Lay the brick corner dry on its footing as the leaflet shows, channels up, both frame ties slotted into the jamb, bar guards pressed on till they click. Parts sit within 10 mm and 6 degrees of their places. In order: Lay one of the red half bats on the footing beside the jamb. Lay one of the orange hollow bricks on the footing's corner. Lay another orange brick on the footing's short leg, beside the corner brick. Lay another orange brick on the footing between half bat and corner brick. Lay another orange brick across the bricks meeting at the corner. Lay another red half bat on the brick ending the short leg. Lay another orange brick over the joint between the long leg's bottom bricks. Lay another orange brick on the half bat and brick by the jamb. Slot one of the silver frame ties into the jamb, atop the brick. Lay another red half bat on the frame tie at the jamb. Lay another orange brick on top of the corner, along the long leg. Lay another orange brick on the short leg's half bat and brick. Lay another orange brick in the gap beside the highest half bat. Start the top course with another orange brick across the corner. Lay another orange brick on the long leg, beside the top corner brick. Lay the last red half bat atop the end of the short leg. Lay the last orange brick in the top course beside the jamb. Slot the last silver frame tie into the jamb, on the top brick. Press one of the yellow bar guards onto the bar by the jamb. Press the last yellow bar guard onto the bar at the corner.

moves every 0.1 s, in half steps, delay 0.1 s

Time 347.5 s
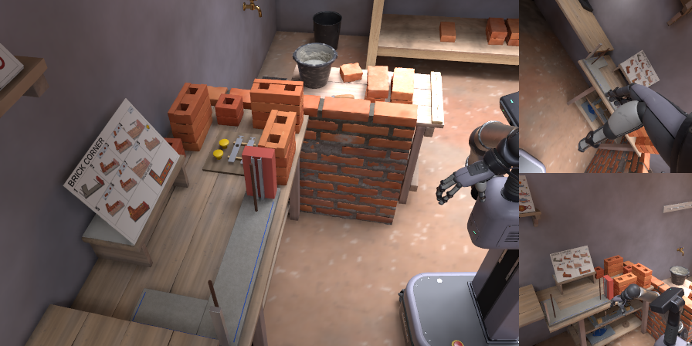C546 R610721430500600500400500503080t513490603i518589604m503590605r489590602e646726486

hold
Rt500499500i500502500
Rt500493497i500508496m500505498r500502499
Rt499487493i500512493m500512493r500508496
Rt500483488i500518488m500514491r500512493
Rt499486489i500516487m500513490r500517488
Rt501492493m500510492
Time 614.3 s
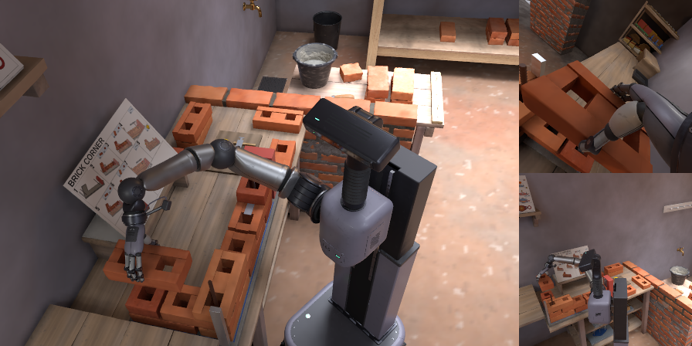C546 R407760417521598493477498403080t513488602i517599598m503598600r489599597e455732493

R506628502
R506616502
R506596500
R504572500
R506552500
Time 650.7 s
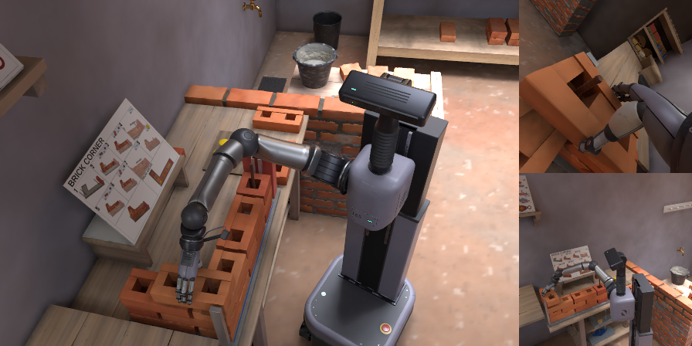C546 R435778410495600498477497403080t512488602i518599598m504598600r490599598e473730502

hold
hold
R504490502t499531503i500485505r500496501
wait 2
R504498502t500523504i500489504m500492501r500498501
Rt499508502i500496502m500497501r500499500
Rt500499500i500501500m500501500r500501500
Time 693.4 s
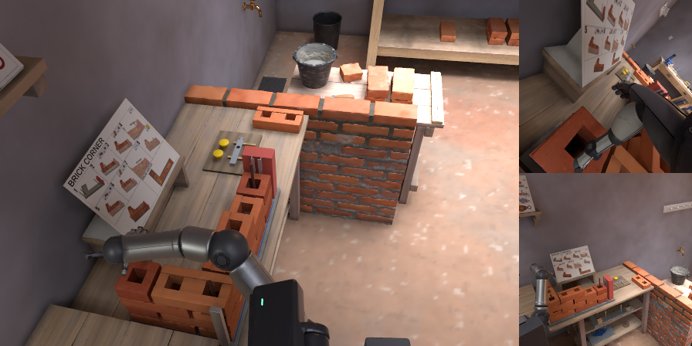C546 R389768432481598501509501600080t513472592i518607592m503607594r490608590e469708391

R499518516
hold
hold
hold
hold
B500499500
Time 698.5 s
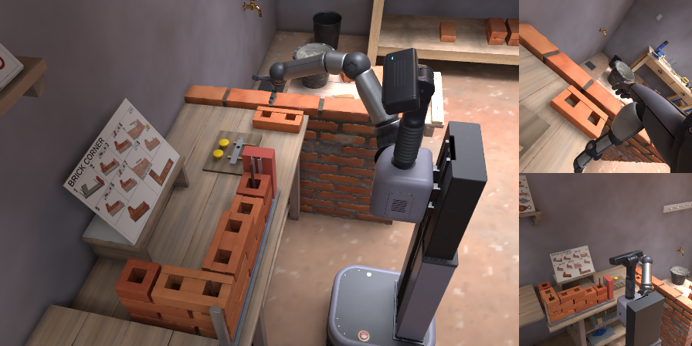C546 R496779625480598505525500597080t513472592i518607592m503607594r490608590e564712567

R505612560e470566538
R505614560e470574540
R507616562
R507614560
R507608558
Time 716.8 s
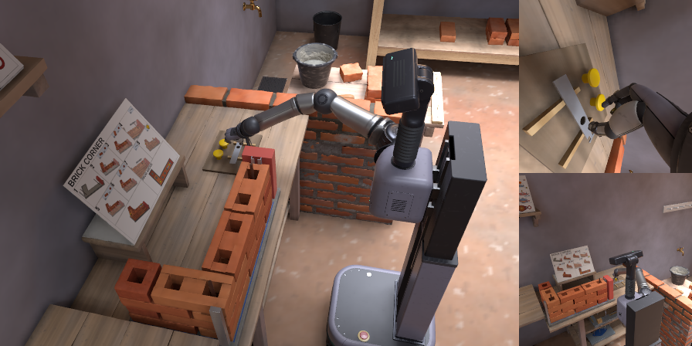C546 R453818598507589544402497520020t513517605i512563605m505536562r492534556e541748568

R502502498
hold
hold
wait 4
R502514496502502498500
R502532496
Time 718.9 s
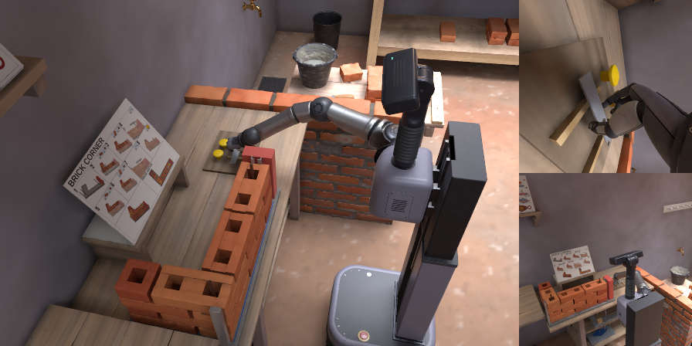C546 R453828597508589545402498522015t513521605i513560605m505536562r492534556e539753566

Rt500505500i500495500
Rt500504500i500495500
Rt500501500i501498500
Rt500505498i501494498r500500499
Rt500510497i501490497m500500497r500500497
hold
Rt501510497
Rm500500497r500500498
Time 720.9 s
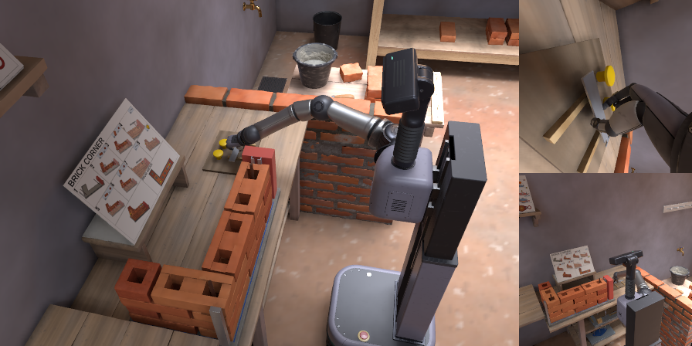C546 R453825597508589545402498522011t513524604i512557605m505537553r492535548e539751567

R502456498
R502440498e517472513
R502408498
R502384498
R502364496
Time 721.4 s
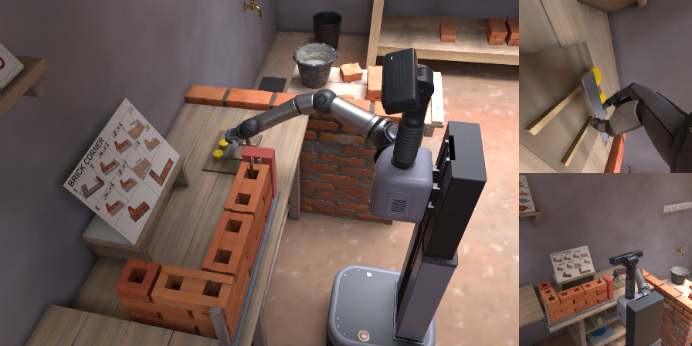C546 R453812598508589545402498522011t513523604i512557605m505538553r491536547e542744569

R503358490
R505358478
R510364459e526438497
R516378433e526438493
R521394411e525438489
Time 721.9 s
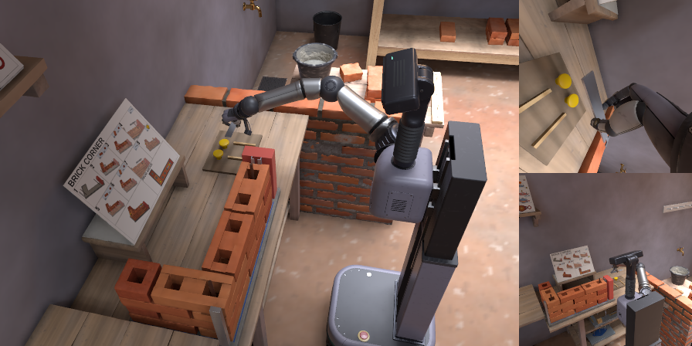C546 R454785593508589545402498522011t513523604i512557605m505538553r491536547e548731569

R526416388e521440481
R529434376e515444475
R531448368e510448469
R531454366500502500500e506452464
R531458364e502454458
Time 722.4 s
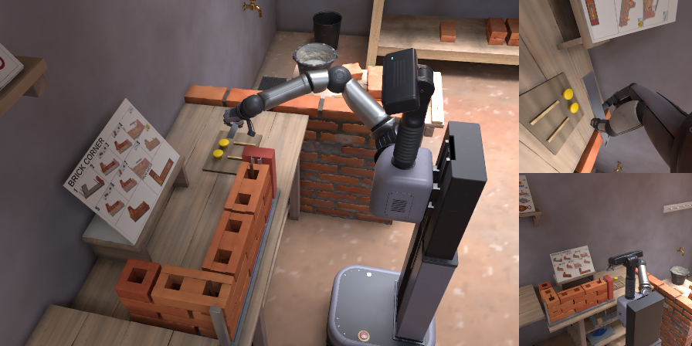C546 R459772569508589545402497522011t513523604i512557605m505538553r491536547e551720564

R533460362e497458452
R533460362e495460448
R533458362e493462442
R531458362500502500500e491464438
R531460364e490468432
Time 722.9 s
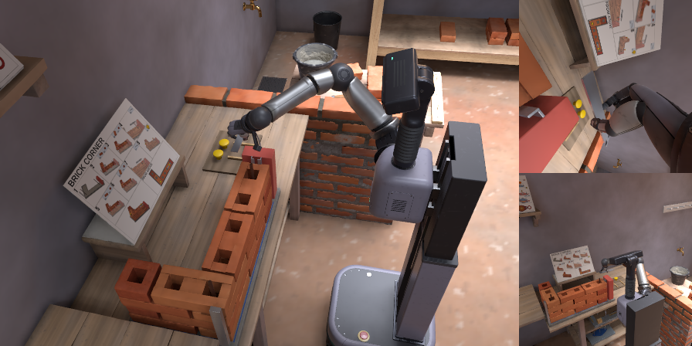C546 R465764542508589545403497523011t513523604i512557605m505538553r491536547e550712554

R531460362e490470428
R533462364e490474426
R531470366e488480425
R529482374e486486427
R521508407
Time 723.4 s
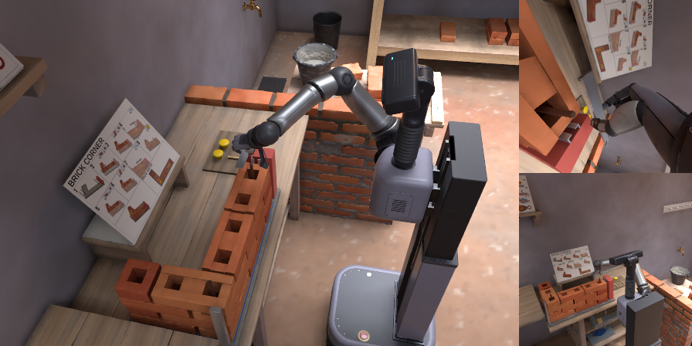C546 R471757516508589545403497523011t513523604i512557605m505538553r491536547e548707539

R513530443
R507532476
R504522494
hold
hold
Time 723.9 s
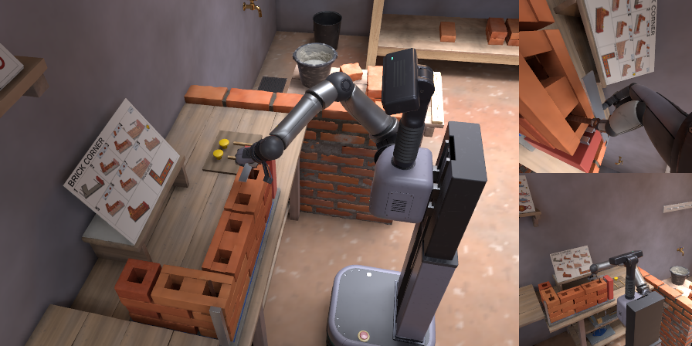C546 R473762509508589545403497523011t513523604i512557605m505538553r491536547e546707535

hold
hold
hold
R502506498504500498500
R500516498508500498500
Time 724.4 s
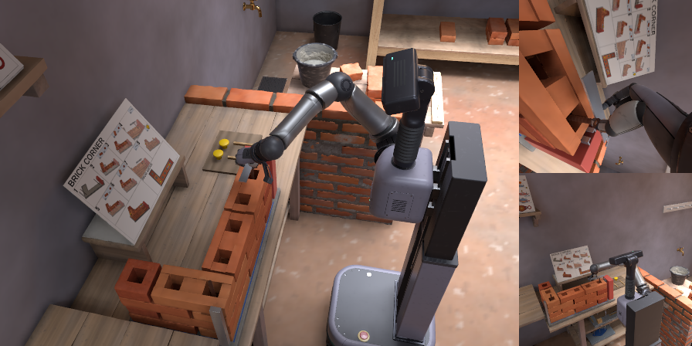C546 R473762509509589545403498523011t513523604i512557605m505538553r491536547e546707535

R500526498510500497500
R500532498510500497500
R502536498508500500500
R502540498
R502530500
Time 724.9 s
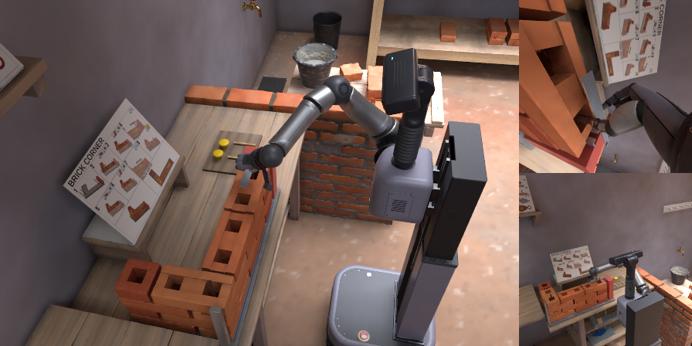C546 R473768509510586550403498523011t513523604i512557605m505538553r491536547e544709532

hold
hold
R502500498
hold
hold
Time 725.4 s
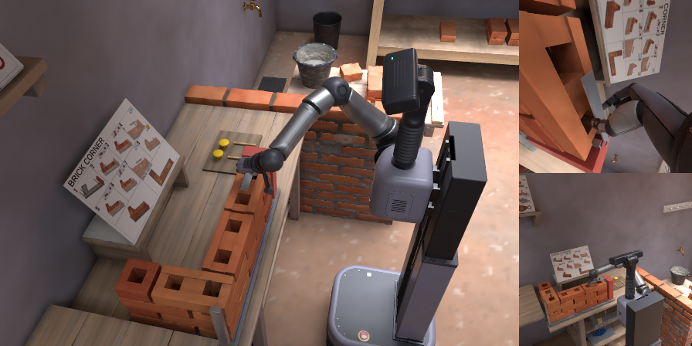C546 R473771509510586551403497523011t513523604i512557605m505538553r491536547e543709532

hold
R500506500e494508504
R500516500
R500522502
R500522500
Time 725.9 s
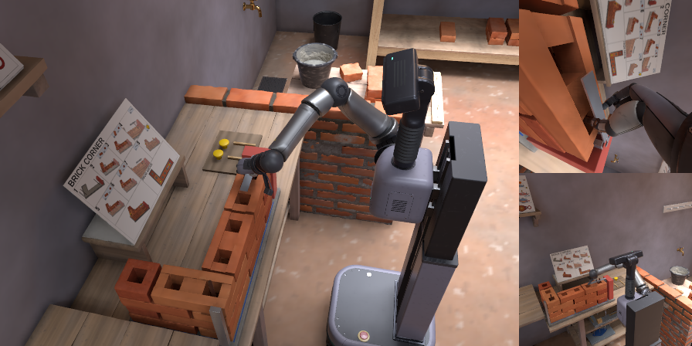C546 R473773509510586551403497523011t513523604i512557605m505538553r491536547e543710532

R502516500
hold
hold
hold
hold
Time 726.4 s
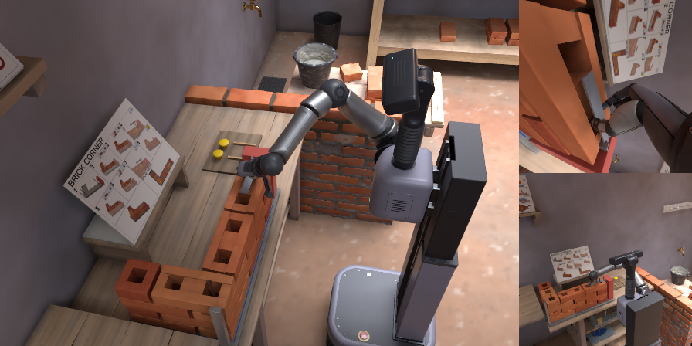C546 R473775509510586551403497523011t513523604i512557605m505538553r491536547e542711532

Rt500505499i501495499
Rt501500500i500499500
Rt500499500i500502500
Rt500497500i500503500
Rt500496500i500504500
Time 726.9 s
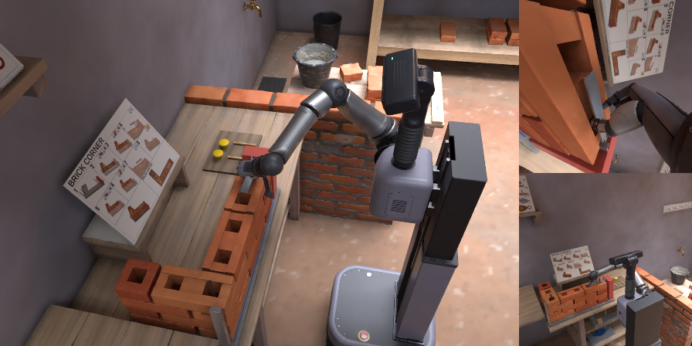C546 R473775509510586551403497523013t513522604i512559605m505538553r491536547e542711532

hold
R500498498t500496500
Rt500495500i500504500
hold
R502490498t500495500
R502474498t500495501i499504501
R502454498t500495501
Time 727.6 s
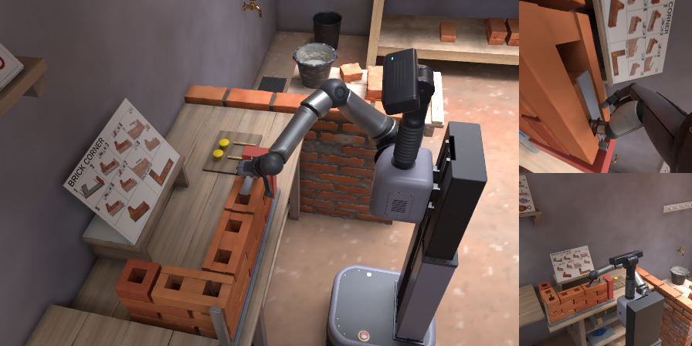C546 R472774509510586551403497523020t513518604i512563605m505538553r491536547e542711532

R502434500i500498500m500499502r500499502
R502434500t500501500m500499505r500499504e514486503
Rt500501500i501498500m500498506r500499504
Rm500499506r500499505
R500492500m500500504r500499504
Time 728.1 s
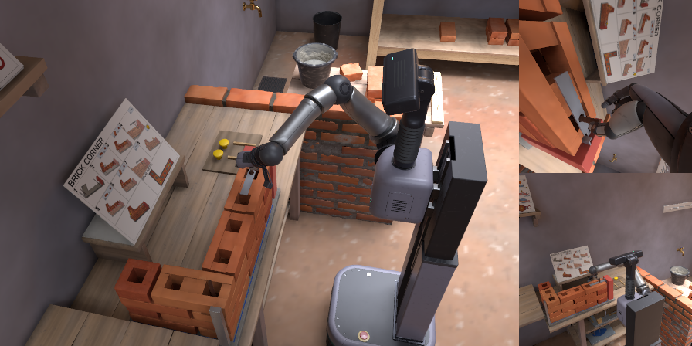C546 R473764509510586550403497523020t513516605i513562605m505536559r492534552e545708532

Rm500501503r500500504
Rr500500502
Rm500500501
Rt500497501i500504501m500500504
Rt500489501i502511501m499503518
Rt500480500i504520500m498521536
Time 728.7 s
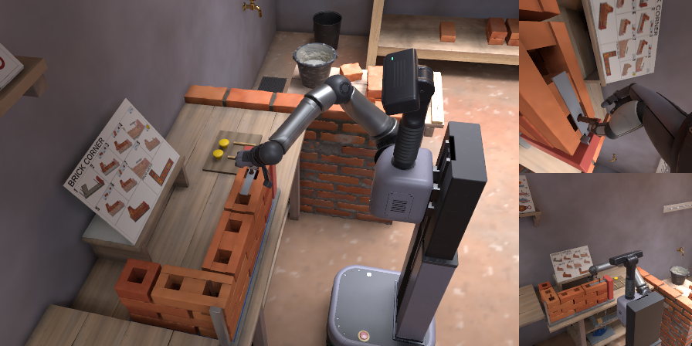C546 R472764509510586551403497523023t513514605i513565606m505536565r492534555e545708533

Rt500478498i506522498m499541536
Rt500484498m501548523
Rt500491498i503507498m502530507
Rm501516500
hold
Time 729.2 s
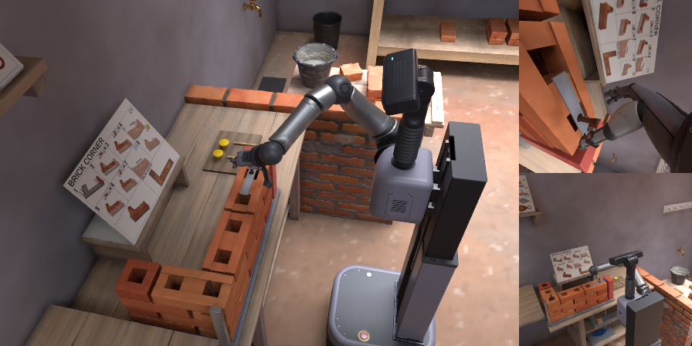C546 R472764509510586551403497523080t513490603i519588604m505584605r492534555e545708533

R502496498t500503501i500495501m500496500
R498480502t500512501i500491501m500489500
R494462508m500494500
R474466533496498500500t500505500i500494500m500495500
R449486563492494500500t500501500i500499500m500499500
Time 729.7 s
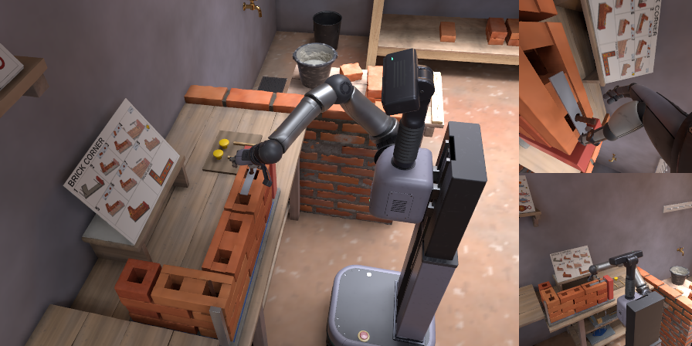C546 R472760510510586551403497523067t513500605i519580605m505580605r492534555e546707533

R429514590488492501500t500508501i500495501m500494500e483532557
R420532605486492501500t500502500i501498500m500498500e477544563
R418540607486490503500t500508500i500495500m500496500e473552562
R418542607486490503500t500498499i500501499m500501500
R420544607486490503500i500501500
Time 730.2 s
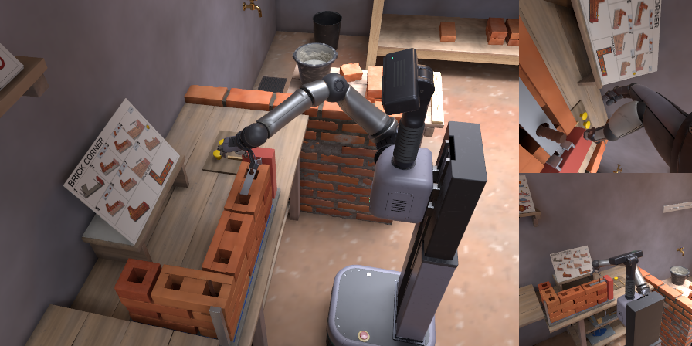C546 R458764528507590543402499518056t513506605i520575605m505575605r492534555e542715544

R422546608486490503500t500496500
R428550610486490503500
R436554614484488503500
R450560615482486503500
R462566618480486503500
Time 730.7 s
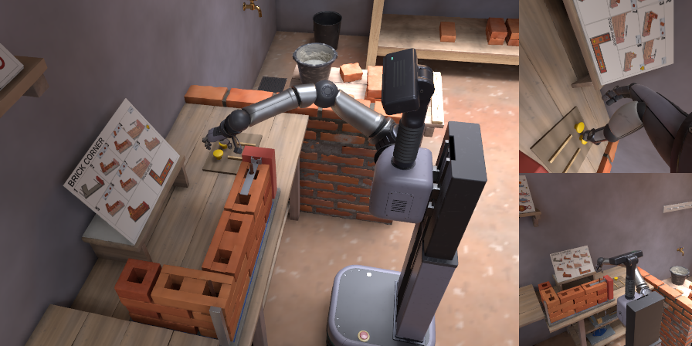C546 R443774549504594534401500511062t513502605i520576605m505576605r492534555e537729552

R480572617478484501500
R496578616476484501500e505580560
R522580609474484501500e522570573
R546582602474484499500e543564582
R571580586474484499500
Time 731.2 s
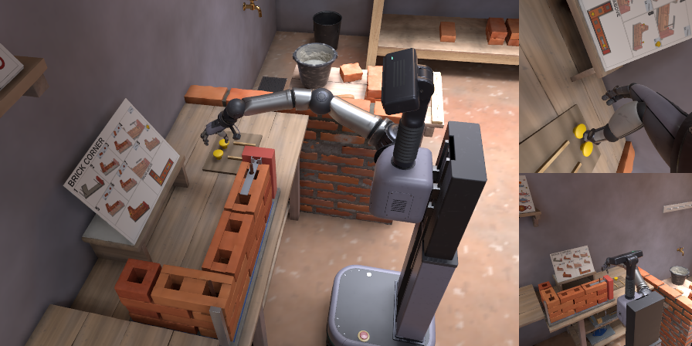C546 R440790572500598519400500500062t513502605i520576605m505576605r492534555e539743564

R588578571476482499500
R595580557478484499500
R591584547480486499500
R568582532486490497500
R539570518
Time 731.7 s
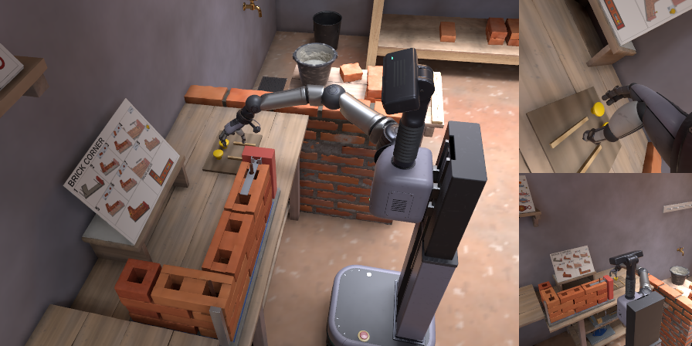C546 R457806585500600503401500489062t513502605i520576605m505576605r492534555e554751580

R518548505496498498500
hold
hold
hold
hold
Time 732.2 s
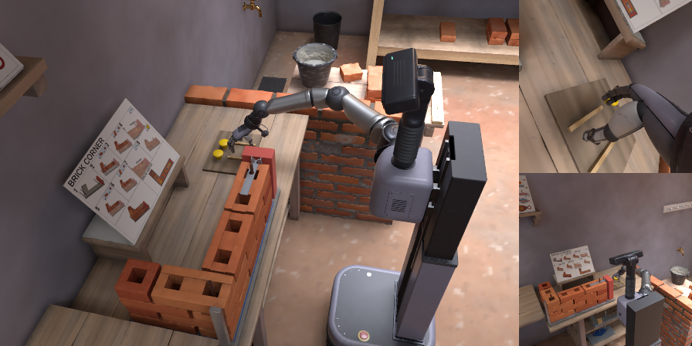C546 R461814587501600500401501488062t513502605i520576605m505576605r492534555e555754581

R500498498
B507496500
B519488500
B533479499
B542474499
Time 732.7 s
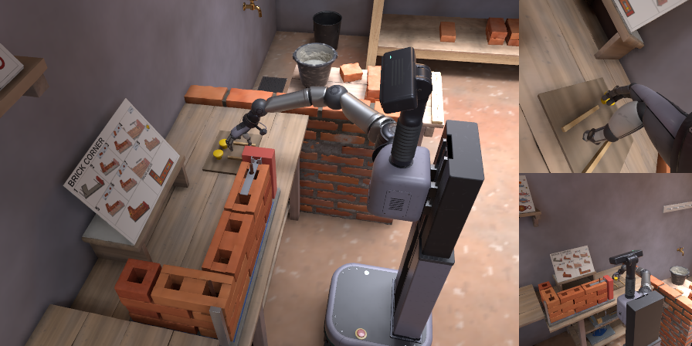C546 R456814592500600500401500488062t513502605i520576605m505576605r492534555e549754587

B546472499
B543474499
B534479499
B521487499
hold
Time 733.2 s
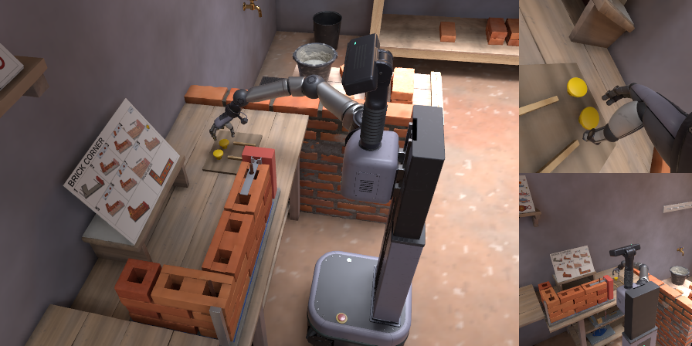C546 R439815610501600500401501488062t513502605i520576605m505576605r492534555e534754603

hold
hold
hold
hold
hold
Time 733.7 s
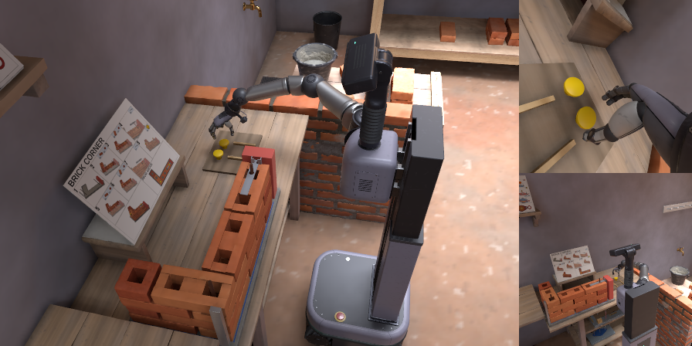C546 R440815609501600500401501488062t513502605i520576605m505576605r492534555e534754603

hold
hold
R502518498
R500538496500498502500
R502554496
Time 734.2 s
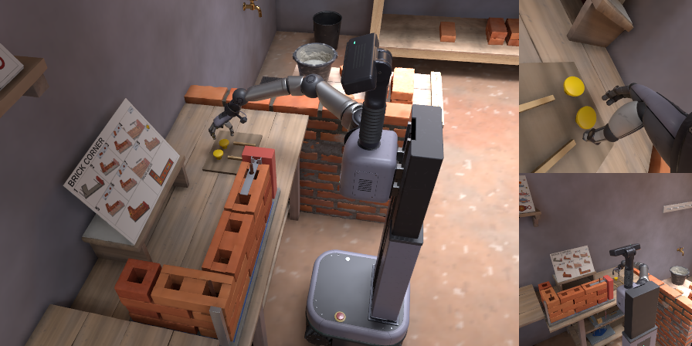C546 R440817609501600500401501488062t513502605i520576605m505576605r492534555e533755603

R500554496
R502538498
R502522498
hold
hold
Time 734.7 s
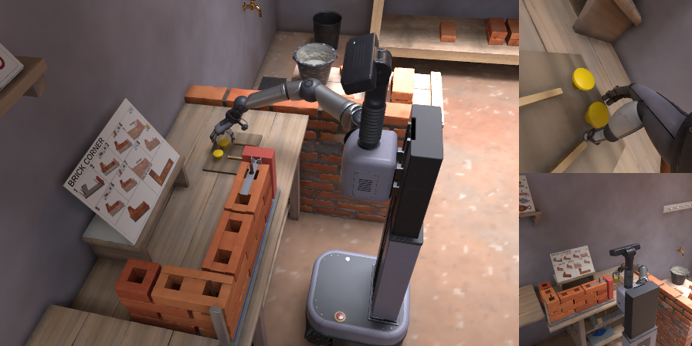C546 R440824609500600500401500487062t513502605i520576605m505576605r492534555e532759602

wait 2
Rt500504500i500495500m500495500
hold
Rt500504500i500495500m500495500
Rt500504500i500495500m500495500
Rt500504500i500495500m500495500
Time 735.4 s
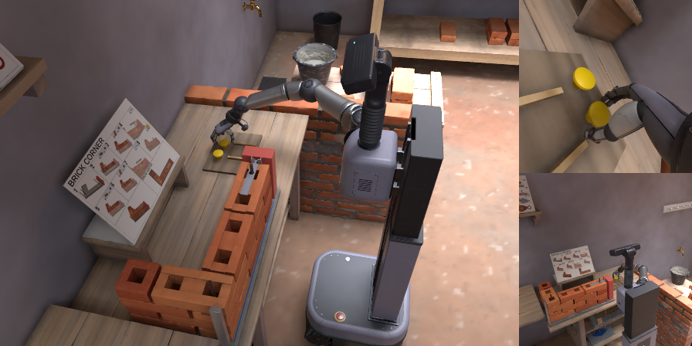C546 R440824609500600500401500487052t513506605i520571605m505571605r492534555e532759602

Rt500504500i500495500m500495500
Rt500504500i500495500m500495500
Rt500504500i500495500m500495500
Rt500504500i500495500m500495500
Rt500499500i500495500m500495500
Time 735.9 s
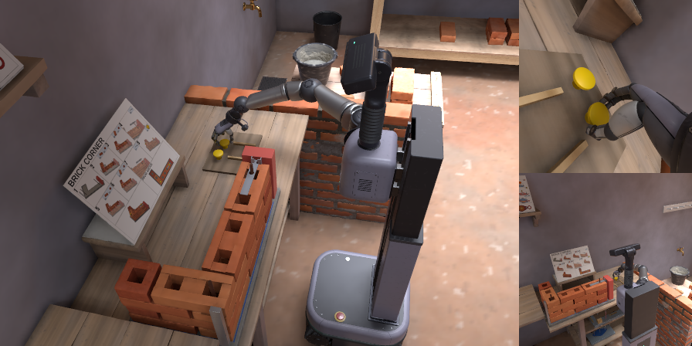C546 R440824609500600500401500487040t513511605i520563605m505564605r492534555e532759602

Rt501513498i499495499m500495498r500500499
Rt502528493i499489497m500490496r500500497
Rt503539487i498484495m500485494
Rt503536488
R500496498t503536488i498480495m500482494r500500498
